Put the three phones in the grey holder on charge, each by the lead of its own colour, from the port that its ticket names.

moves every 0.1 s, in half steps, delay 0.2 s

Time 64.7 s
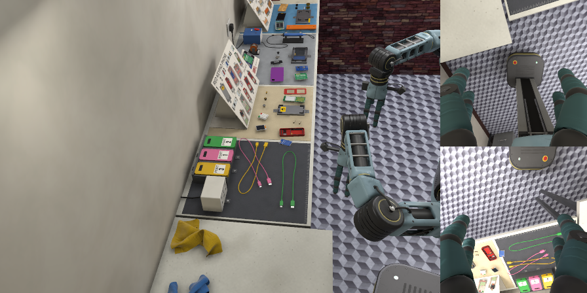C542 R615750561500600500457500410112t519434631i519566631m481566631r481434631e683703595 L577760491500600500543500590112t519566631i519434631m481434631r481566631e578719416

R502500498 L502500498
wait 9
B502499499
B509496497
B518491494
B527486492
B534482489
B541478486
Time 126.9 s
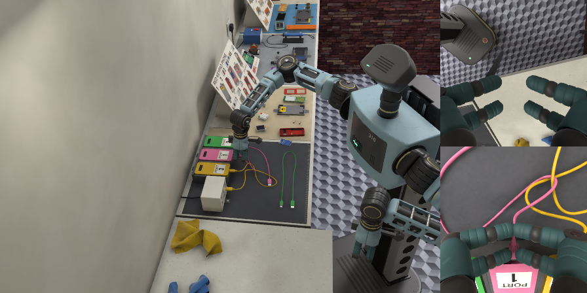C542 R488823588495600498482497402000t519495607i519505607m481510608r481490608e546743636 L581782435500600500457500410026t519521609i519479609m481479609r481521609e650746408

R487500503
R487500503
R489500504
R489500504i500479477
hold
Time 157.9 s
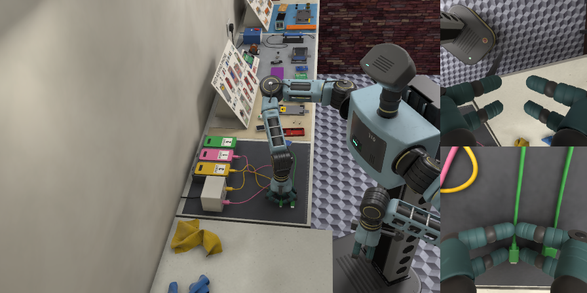C542 R527834533499600496599500485000t518494608i519509607m481514609r481486609e526745604 L581782435500600500457500410026t519521609i519479609m481479609r481521609e650745408

Rt500510490i500482485m500480483r500520483
Rt500514485i500477476m500476475r500524475
Rt500513487i500478478m500478477r500522477
Rt500513488i500480480m500481482r500520482
Ri500480480
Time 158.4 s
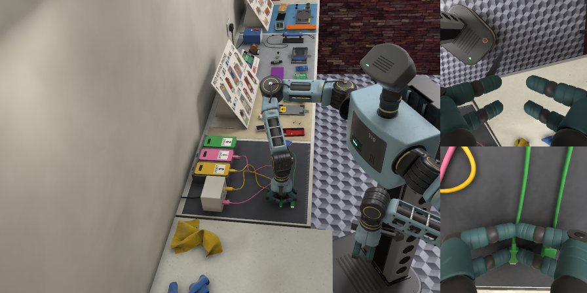C542 R527834533499600495599500485000t519496606i519507606m481510605r481490605e526746604 L581782435500600500457500410026t519521609i519479609m481479609r481521609e650745408

Rt500513487i500479479m500480482r500520481
Ri500479478m500480481r500521481
hold
R501506504t500514486
R501488506
R499466514
R495436534r500521480
R488412559500506500500m500479479r500521478
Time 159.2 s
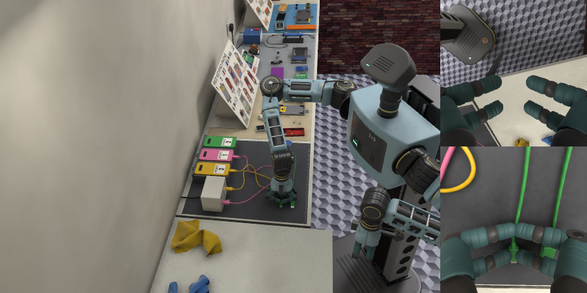C542 R527834533499600494599500485000t519496607i519507607m481510606r481490606e526745605 L581782435500600500457500410026t519521609i519479609m481479609r481521609e650745408

R481404592500520500500i500479478r500521477
R471410619500534500500r500522475
R465426638502552498500r500523473
R464444646502566498500t500515486i500478477m500485488
R464462644502576498500t500516486m500494501r500520475
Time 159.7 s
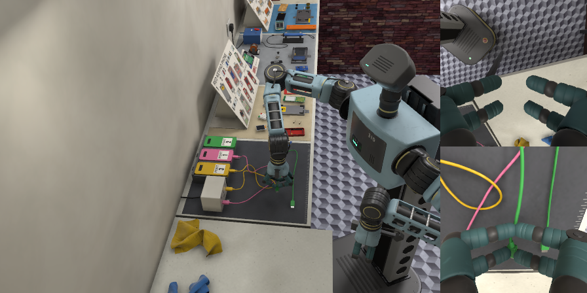C542 R524820545498600494597500477000t519496607i519507607m481505602r481489611e533740620 L581782435500600500457500410026t519521609i519479609m481479609r481521609e650745408

R464474635502582498500i500477476m500498505
R463486627502584498500t500517485r500519475
R465494619502584498500t500517484i500476475m500498505r500519474
R464502613502584498500i500476474r500520474
R465508607502584498500t500517483m500497505
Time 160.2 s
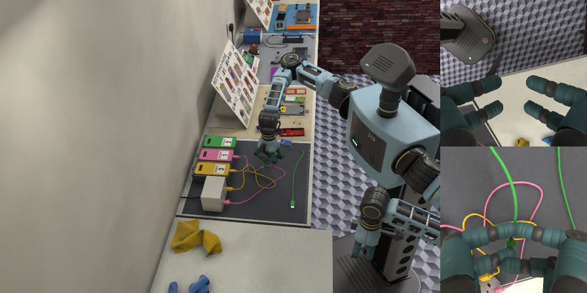C542 R517812571497600496576499435000t519496608i519507608m481493593r481495609e551743641 L581782435500600500457500410026t519521609i519479609m481479609r481521609e650745408

R465514601502582498500i500475473
R464518595502582498500t500518483
R461524590502582500500i500475472e528516512
R458532585502580500500t500518482e517514508
R453540580502572500500r500519473
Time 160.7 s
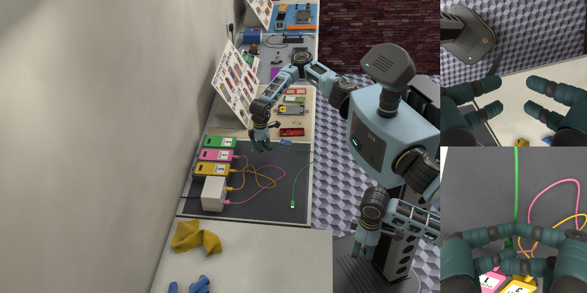C542 R510813591497600498531499405000t519497609i519507609m481493593r481496610e563747648 L581782435500600500457500410026t519521609i519479609m481479609r481521609e650745408

R448544571502560500500
R448542555502540500500
R451534537
R465522521
hold
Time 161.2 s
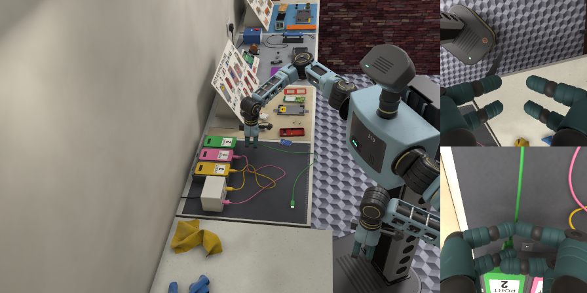C542 R500821606498600500486500401000t519497609i519507609m481492593r481496610e563748648 L581782435500600500457500410026t519521609i519479609m481479609r481521609e650746408

hold
hold
hold
hold
hold
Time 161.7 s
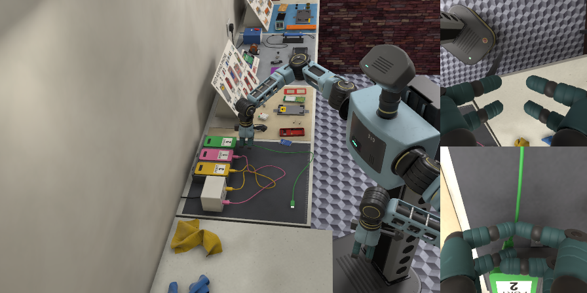C542 R496824609497600501482500402000t519497609i519507609m481492593r481496610e560748647 L581782435500600500457500410026t519521609i519479609m481479609r481521609e650746408

hold
R502498498
R505498497
hold
hold
hold
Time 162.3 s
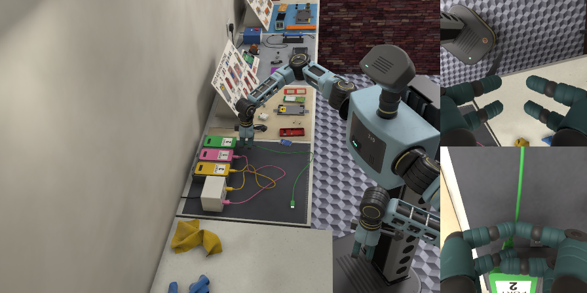C542 R496824608497600501482500402000t519497609i519507609m481492593r481496610e560748647 L581782435500600500457500410026t519521609i519479609m481479609r481521609e650746408

hold
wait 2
Re498494500
hold
Re498494500
Re498498500
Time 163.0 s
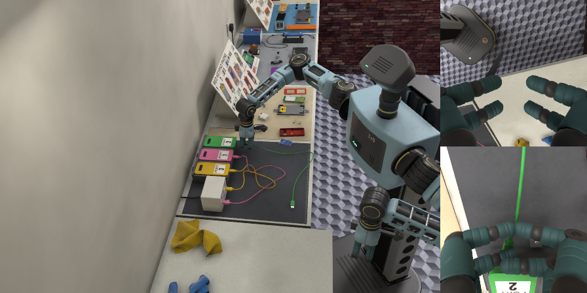C542 R496824608497600501482500402000t519497609i519507609m481492593r481496610e560748647 L581782435500600500457500410026t519521609i519479609m481479609r481521609e650746408

Re500500500
Re500500500
R502498502e500500500
Re500500500
Re500500500
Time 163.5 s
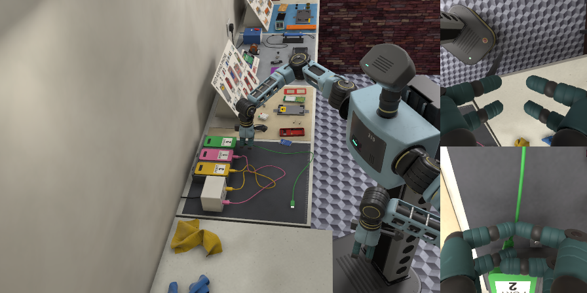C542 R496824608497600501482500402000t519497609i519507609m481492593r481496610e560747646 L581782435500600500457500410026t519521609i519479609m481479609r481521609e650745408

Re498500500
hold
hold
hold
R510506500500500502500
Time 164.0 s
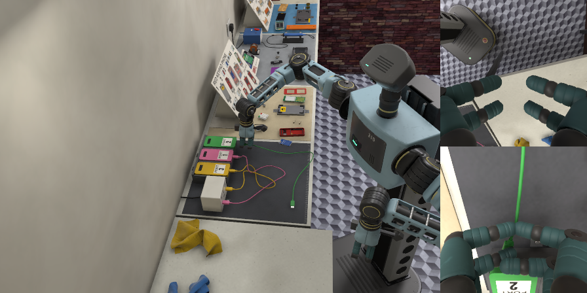C542 R496823609497600501482500402000t519497609i519507610m481492593r481496610e560747647 L581782435500600500457500410026t519521609i519479609m481479609r481521609e650745408

R518512502501500506500
R524520503501500513500
R528526504502500519500
R526530503504500521500
R520534502502500521500
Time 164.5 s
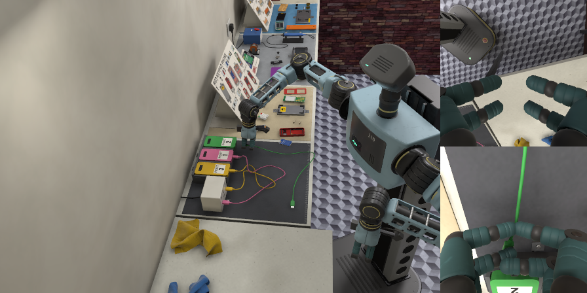C542 R498826609493600501482500402000t519497609i519507610m481492593r481496610e562748648 L581782435500600500457500410026t519521609i519479609m481479609r481521609e650745408

R512532500501500515500
R506528501
hold
R502510502i500474470
hold
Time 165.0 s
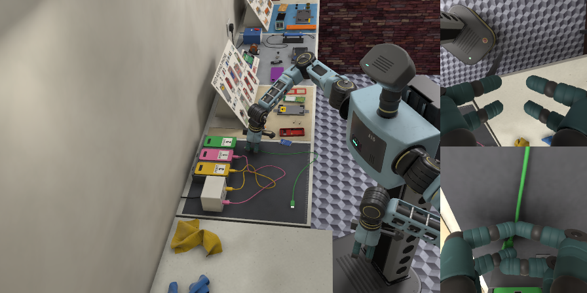C542 R501832609483599503482500402000t519497609i519507610m481492593r481496610e567749650 L581782435500600500457500410026t519521609i519479609m481479609r481521609e650745408

Rt500517484i500476475m500500507r500517477
R502500500t500515487i500479480m500502509r500514482
Rt500512491i500482485m500505512r500511487
Rt500511492i500483487m500506512r500509489
Rt500511491i500483486r500510488
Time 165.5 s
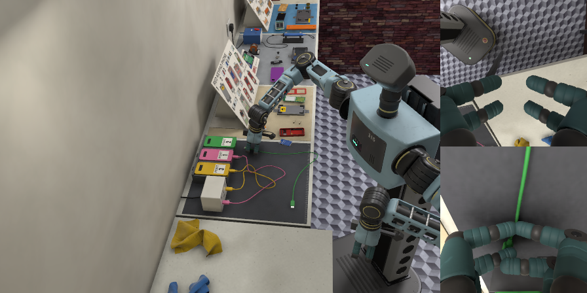C542 R501833610483598503482500402000t519497610i519507610m481493593r481496610e567749650 L581782435500600500457500410026t519521609i519479609m481479609r481521609e650745408

Rt500513489i500481483m500502506r500512485
Rt500510491i500484486m500504508r500510488
Rt500499496i500495493m500512511r500500494
Rt500487499i500508498m500521513r500488498
Rt500485499i500512499m500522513r500485499
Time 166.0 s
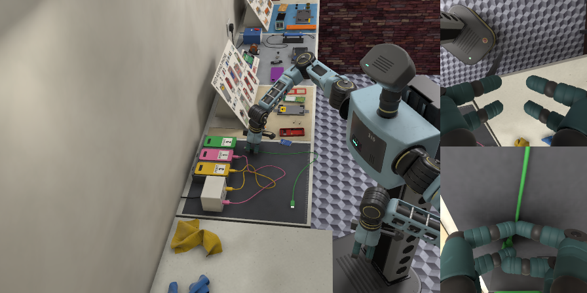C542 R501832609483598503482500402000t519497610i519508611m481494594r481496610e567749650 L581782435500600500457500410026t519521609i519479609m481479609r481521609e650745408

Rt500486500i500512500m500520511
Rt500493500m500511505
Ri500503500r500496500
hold
R502496500500500492500
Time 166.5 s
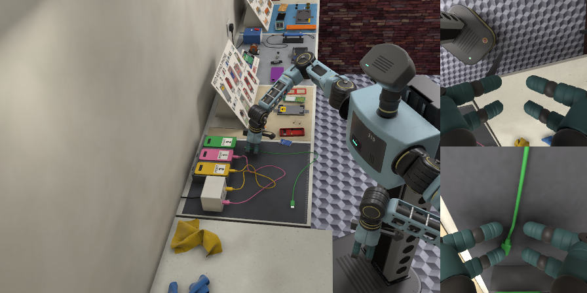C542 R501833609483598503482500402022t519480609i519519609m481518608r481481609e567749650 L581782435500600500457500410026t519521609i519479609m481479609r481521609e650745408

R502490500498500479500
R502488500497500475500r500501500
R502490498496500481500
R502494498
hold
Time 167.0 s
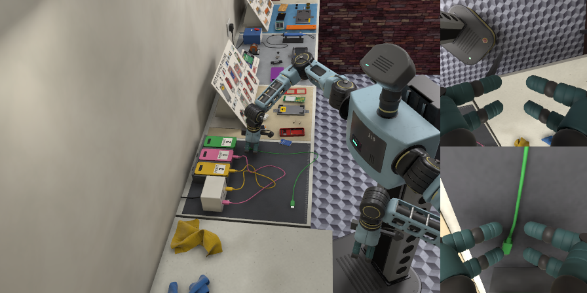C542 R501832610492600502482500402023t519480609i519519609m481519609r481480609e565749649 L581782435500600500457500410026t519521609i519479609m481479609r481521609e650745408

hold
hold
R502500500500502500500t500501500i500499500m500499500r500501500
R502500502502512502500t500501499i500498499m500498499r500502499
R503500505502524502500t500504497i500493496m500493496r500507496
R503500505501534504500t500502500i500497499m500497499r500503499
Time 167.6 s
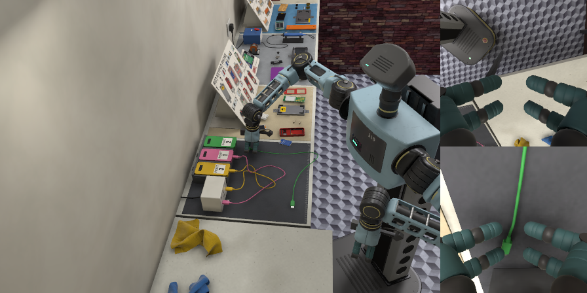C542 R501831609495600501482500402023t519480609i519519609m481519609r481481609e564749648 L581782435500600500457500410026t519521609i519479609m481479609r481521609e650745408

R503504505501540504500t500504498i500494497m500494497r500506497
R502510502501536504500t500499502i500503502m500503502r500497502
R502516502502526502500i500503502r500497502
R502520502
R502520502t500504500i500496501m500496501r500504501
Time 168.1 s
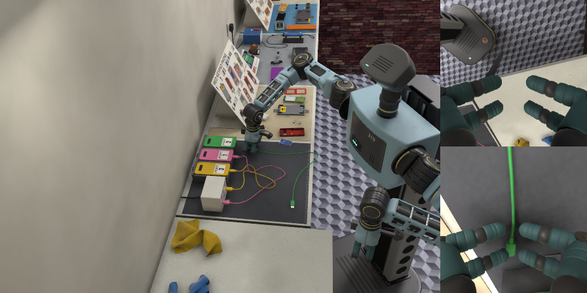C542 R501832610493600503462500407013t519484607i519514607m481514606r481486607e564749648 L581782435500600500457500410026t519521609i519479609m481479609r481521609e650745408

Rt500505500i500496501m500496501r500504501
Ri500496501m500496501r500505501
Rt500504501i500496501m500495500r500505500
R502510502t500504501m500495500r500501500
Ri500497502m500500499r500499500
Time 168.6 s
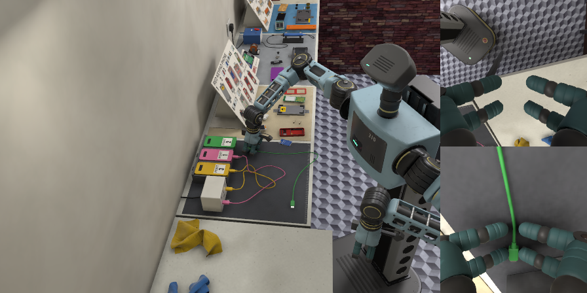C542 R501834610493600504457500410010t519487608i519513608m481514609r481487609e563749648 L581782435500600500457500410026t519521609i519479609m481479609r481521609e650745408

Rt500504501i500497501m500501499
Rt500503502i500497502
Rt500503502i500497502
Rt500503502i500497502
Rt500504501i500496501
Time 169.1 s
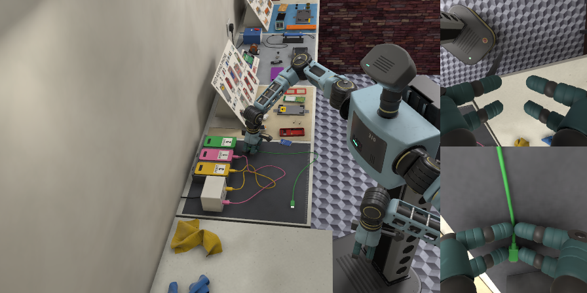C542 R501834610493600504457500410000t519492607i519509607m481513609r481486610e563749648 L581782435500600500457500410026t519521609i519479609m481479609r481521609e650745408

Rt500504501i500496501
R502510502t500500501i500500501r500501499
Rt500506495i500490493m500489493r500512492
Rt500512489i500482483m500480483r500521482
Rt500515485i500478476m500477477r500523476
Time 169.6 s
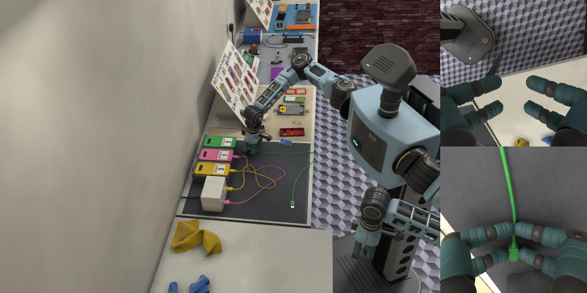C542 R501834610493600503457500410000t519495609i519508609m481514609r481486610e563749648 L581782435500600500457500410026t519521609i519479609m481479609r481521609e650745408

Rt500513487i500480480m500481483r500520481
Rr500519482
hold
Rt500514487i500480479m500481482r500520481
Ri500479478m500480481r500520480
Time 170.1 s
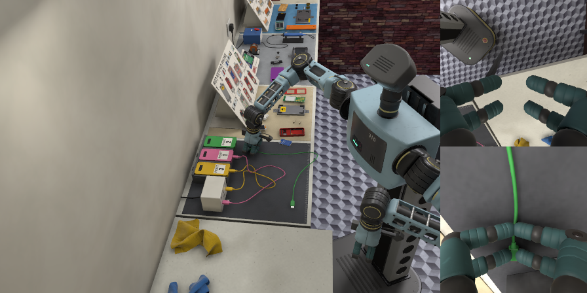C542 R501834610492600504457500410000t519496607i519507607m481510606r481490607e563749648 L581782435500600500457500410026t519521609i519479609m481479609r481521609e650745408

hold
Rt500514486i500479477m500480480r500521479
hold
Ri500478476m500479479r500521478
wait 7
R502498502
R502486502
R498472500500494500500
R497458495500488500500t500515486
R495454493500478500500
R492458490500470500500
R488464491500464500500
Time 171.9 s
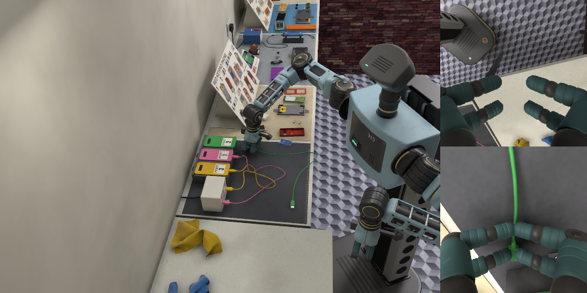C542 R501831610493600504459500409000t519496607i519506608m481510607r481490607e564749648 L581782435500600500457500410026t519521609i519479609m481479609r481521609e650745408

R483470492500464500500r500522477
R481476494500472500500
R480484496
R486490499t500515485
hold
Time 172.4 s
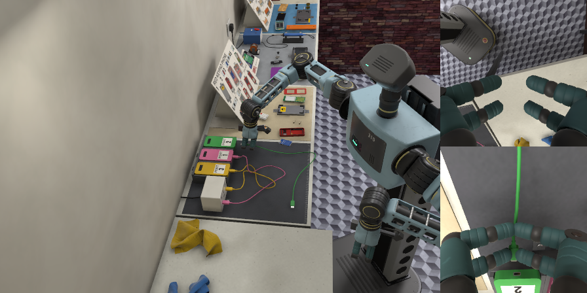C542 R498824609492600502478500402000t519496607i519506608m481510607r481490607e564748648 L581782435500600500457500410026t519521609i519479609m481479609r481521609e650745408

hold
hold
hold
R500498500498500498500
R498496502499500496500
R495496505499500494500
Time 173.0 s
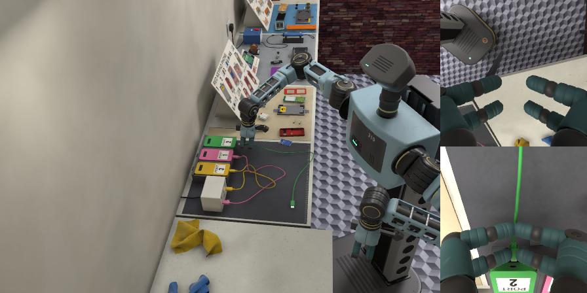C542 R496823608492600502482500402000t519496607i519506608m481510607r481490608e562748647 L581782435500600500457500410026t519521609i519479609m481479609r481521609e650745408

R491496506
R489498504
R487498503
R487498503
R489498502
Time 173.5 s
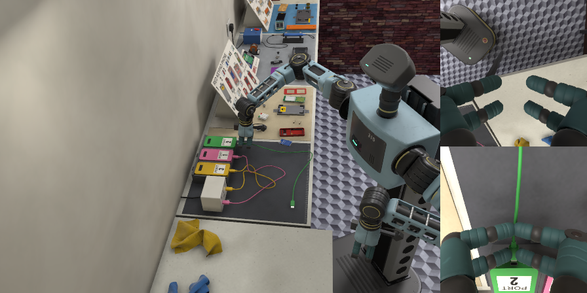C542 R495823609495600501482500402000t519496607i519506608m481510607r481490608e560747647 L581782435500600500457500410026t519521609i519479609m481479609r481521609e650745408

R489498502
R491500502
R489500502
R489500502
R487500503
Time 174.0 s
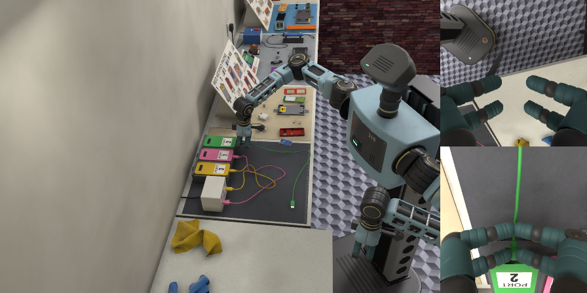C542 R493822610495600501482500402000t519496607i519506608m481510607r481490608e559747646 L581782435500600500457500410026t519521609i519479609m481479609r481521609e650745408

R485500503
R485500503
R485500503
R489502502
hold
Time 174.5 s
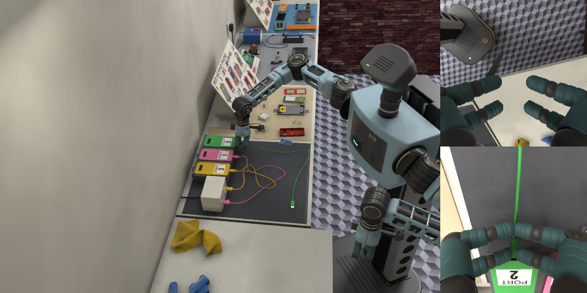C542 R491822610495600501482500402000t519496607i519506608m481510607r481490608e558747645 L581782435500600500457500410026t519521609i519479609m481479609r481521609e650745408

hold
hold
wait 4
R498502502
hold
hold
